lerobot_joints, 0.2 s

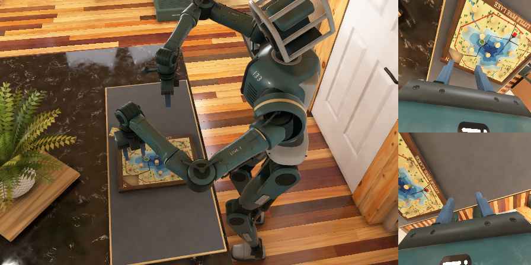R joints 106 16 -104 92 -75 80 64, 448 -19 139, 0 0 -100, 15 -99 0, 51. L joints 79 45 -68 85 -100 103 -26, 525 271 138, 0 0 -100, -90 -44 -1, 48. Torso joints 460. Base. Camera 248 1095 1236, 4 -65 -75, -100 -9 2
{"right_j1.pos": 105.9, "right_j2.pos": 16.3, "right_j3.pos": -104.2, "right_j4.pos": 92.4, "right_j5.pos": -74.9, "right_j6.pos": 80.1, "right_j7.pos": 64.3, "right_grip.pos": 46, "left_j1.pos": 79.1, "left_j2.pos": 44.5, "left_j3.pos": -67.9, "left_j4.pos": 84.9, "left_j5.pos": -99.5, "left_j6.pos": 103.5, "left_j7.pos": -26.1, "left_grip.pos": 44, "t1.pos": 460.3, "forward.pos": 0.0, "left.pos": 0.0, "turn_left.pos": 0.0}

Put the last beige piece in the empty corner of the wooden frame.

{"right_j1.pos": 105.9, "right_j2.pos": 16.3, "right_j3.pos": -104.2, "right_j4.pos": 92.4, "right_j5.pos": -74.9, "right_j6.pos": 80.1, "right_j7.pos": 64.3, "right_grip.pos": 46, "left_j1.pos": 78.7, "left_j2.pos": 38.6, "left_j3.pos": -68.5, "left_j4.pos": 81.0, "left_j5.pos": -102.6, "left_j6.pos": 101.4, "left_j7.pos": -12.6, "left_grip.pos": 40, "t1.pos": 460.2, "forward.pos": 0.0, "left.pos": 0.1, "turn_left.pos": 0.0}
